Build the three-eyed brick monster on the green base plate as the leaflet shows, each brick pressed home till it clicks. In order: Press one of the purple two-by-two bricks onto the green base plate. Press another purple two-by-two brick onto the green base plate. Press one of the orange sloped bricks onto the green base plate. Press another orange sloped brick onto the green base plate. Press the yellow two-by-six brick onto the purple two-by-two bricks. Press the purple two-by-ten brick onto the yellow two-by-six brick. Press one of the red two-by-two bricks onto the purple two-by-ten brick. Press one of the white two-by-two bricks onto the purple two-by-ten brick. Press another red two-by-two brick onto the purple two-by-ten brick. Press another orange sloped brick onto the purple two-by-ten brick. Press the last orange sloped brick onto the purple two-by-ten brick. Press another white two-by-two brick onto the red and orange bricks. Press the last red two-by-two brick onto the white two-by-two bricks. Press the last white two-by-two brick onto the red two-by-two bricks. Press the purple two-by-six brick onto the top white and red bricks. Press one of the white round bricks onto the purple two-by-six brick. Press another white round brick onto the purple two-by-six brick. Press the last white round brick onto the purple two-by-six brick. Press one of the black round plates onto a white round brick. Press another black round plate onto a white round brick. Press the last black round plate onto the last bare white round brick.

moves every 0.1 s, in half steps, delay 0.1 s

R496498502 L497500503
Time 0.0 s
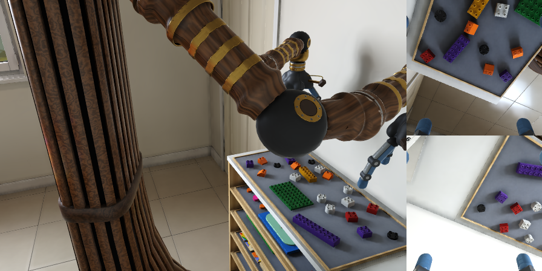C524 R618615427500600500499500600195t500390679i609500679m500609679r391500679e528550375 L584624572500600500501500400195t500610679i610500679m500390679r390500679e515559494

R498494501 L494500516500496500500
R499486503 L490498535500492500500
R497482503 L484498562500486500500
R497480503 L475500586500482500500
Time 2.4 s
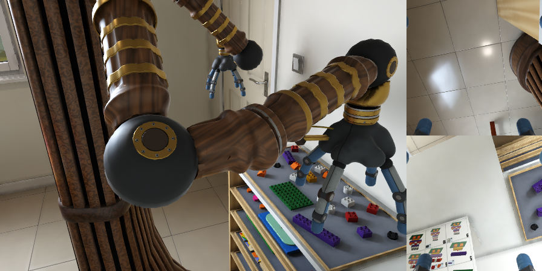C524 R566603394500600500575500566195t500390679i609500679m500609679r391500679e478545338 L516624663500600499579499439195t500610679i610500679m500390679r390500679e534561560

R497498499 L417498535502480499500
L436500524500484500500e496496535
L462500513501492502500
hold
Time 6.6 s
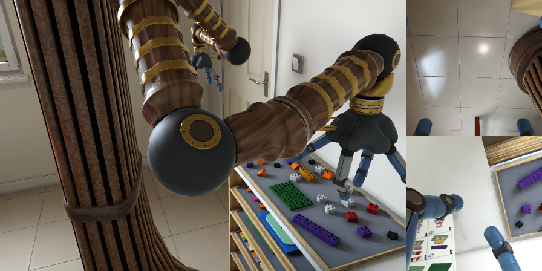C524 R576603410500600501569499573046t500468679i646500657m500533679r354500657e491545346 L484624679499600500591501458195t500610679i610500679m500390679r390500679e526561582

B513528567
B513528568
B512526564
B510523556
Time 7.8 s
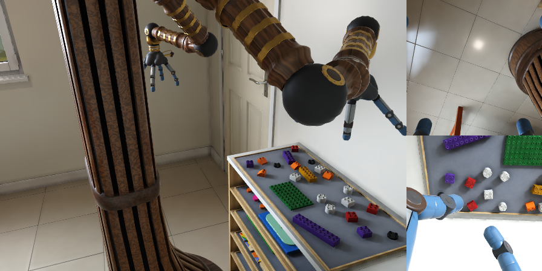C524 R600603479500600500542500591045t500468679i646500657m500532679r354500657e542545393 L427624704500600500599500490195t500610679i610500679m500390679r390500679e495561628

hold
hold
hold
hold
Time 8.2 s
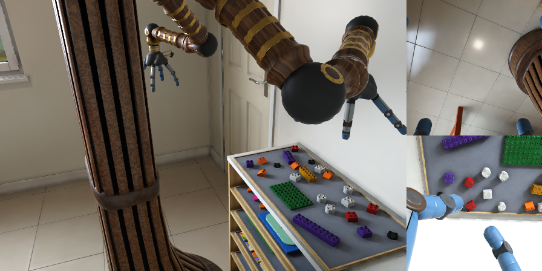C524 R600603480500600500542500591045t500468679i646500657m500532679r354500657e542545393 L427624705500600499599500490195t500610679i610500679m500390679r390500679e495561628

L499500498
R497506499e503508503 L497506499e502506499
R498516501e503516503 L497516499e502516499
R498524501e505526502 L497524499e502526499
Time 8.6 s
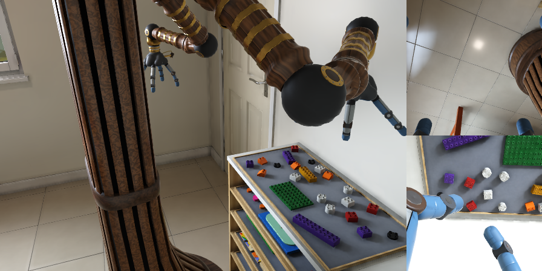C524 R600605479500600500542500591045t500468679i646500657m500532679r354500657e542547393 L427626704500600499599500490195t500610679i610500679m500390679r390500679e496563628

R497532499e503534503 L500532500e502534499
R497540499e502540504 L500540500e502540499
R499548498e502544504 L497548499e499542498
R499548498e502544504 L497550497e499544498
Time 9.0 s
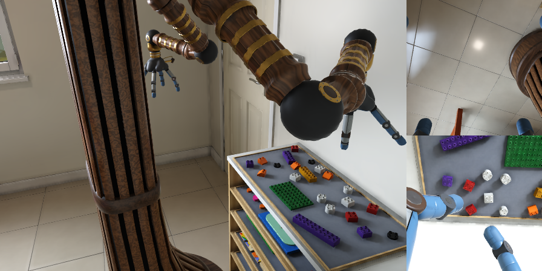C524 R600614479500600500542500591045t500468679i646500657m500532679r354500657e542556393 L427635705500600499599500490195t500610679i610500679m500390679r390500679e495571627

R497544499e502544504 L497546499e501542497
R496540500e503542503 L498540501e501540497
R497536499e505538502 L497536499e502540499
R497536499e505540502 L497538499e502540499
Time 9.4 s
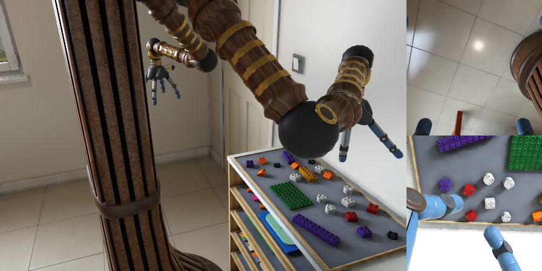C524 R600623479500600500542500591045t500468679i646500657m500532679r354500657e542563393 L427644705500600499599500490195t500610679i610500679m500390679r390500679e495578627

R497540499e503542503 L499540498e502540499
R497542499e503542503 L499542498e502540499
R497540499e503540503 L497540499e502540499
R497540499e503540503 L498540501e500540500
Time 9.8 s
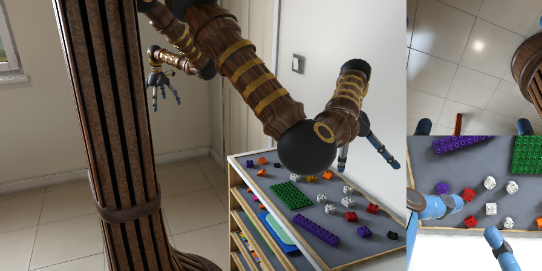C524 R600632479500600500542500591045t500468679i646500657m500532679r354500657e542572393 L427653704500600499599500490195t500610679i610500679m500390679r390500679e495587627

R499538498e503540503 L498538501e502540499
R500538500e503542503 L497540499e502540499
R498536501e503540503 L497538499e502540499
R497538499e503540503 L499538498e502540499
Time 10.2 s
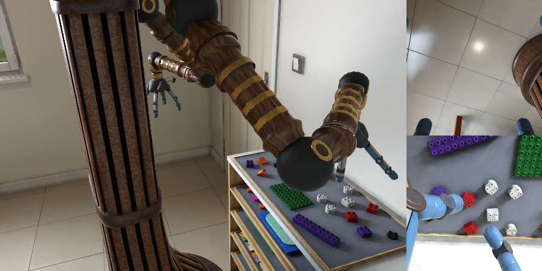C524 R600641480500600500542500591045t500468679i646500657m500532679r354500657e542581393 L427662705500600499599500490195t500610679i610500679m500390679r390500679e495596627

R497540499e503540503 L499540498e502540499
R497540499e503540503 L497540499e502540499
R497538499e503540503 L498538501e500540500
R499538498e503540503 L498538501e502540499
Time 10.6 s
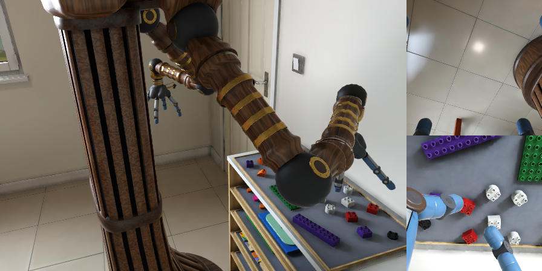C524 R600650479500600500542500591045t500468679i646500657m500532679r354500657e542590393 L427671705500600499599500490195t500610679i610500679m500390679r390500679e495605627

R499538498e503540503 L499538498e502540499
R497538499e503540503 L499538498e502540499
R497538499e503540503 L497540499e502540499
R497536499e503540503 L497538499e502540499
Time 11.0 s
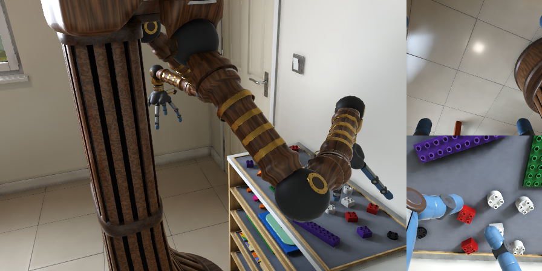C524 R600660479500600500542500591045t500468679i646500657m500532679r354500657e542601393 L427681705500600499599500490195t500610679i610500679m500390679r390500679e495617627

R498532501e505538502 L497532499e503538501
R500524500e507532501 L500522500e503532503
R499514498e505518502 L500514500e503520501
hold
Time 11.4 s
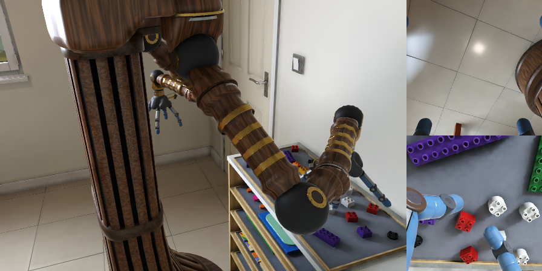C524 R600665480500600500542500591045t500468679i646500657m500532679r354500657e542607393 L427686705500600500599500490195t500610679i610500679m500390679r390500679e496623628

hold
hold
hold
R501500497500502500500
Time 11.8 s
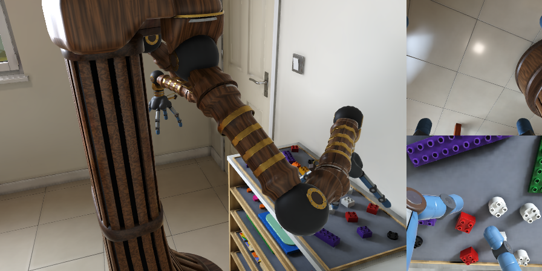C524 R600665479500600500542500591045t500468679i646500657m500532679r354500657e543608393 L427687705500600499599500490195t500610679i610500679m500390679r390500679e496623628

R508502490500516500500e513480490
R519506478500532500500e511476486
R532512468500548500500e495502498
R539520460500560500500
